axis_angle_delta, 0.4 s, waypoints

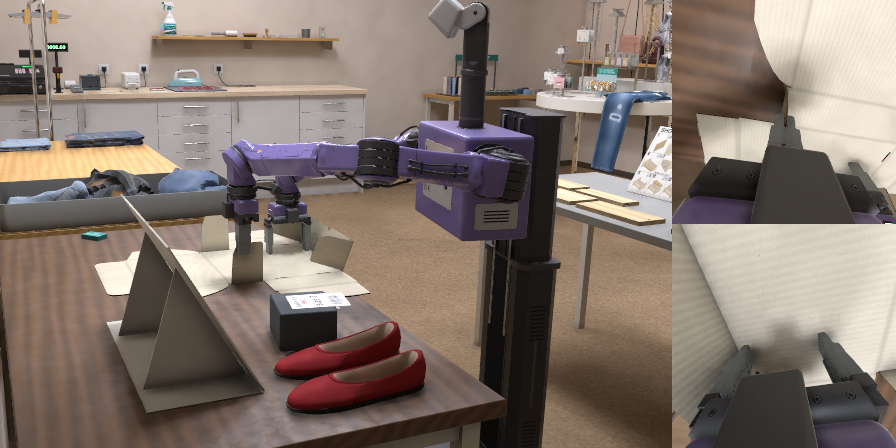R 464 -212 815, 0 0 -100, 98 18 0, 93. L 612 32 886, 0 -1 -100, 18 -98 1, 3. Base. Camera 810 1801 1379, -22 -95 -24, -97 23 2

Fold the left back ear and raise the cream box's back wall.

right position: 0.1 0.0 -1.1; rotation: 0.27 0.72 0.64 0.1; gripper: 9.4
left position: -1.7 -0.5 0.5; rotation: 0.41 -0.91 -0.01 1.9; gripper: 0.3
base: 0.0 0.0 0.0
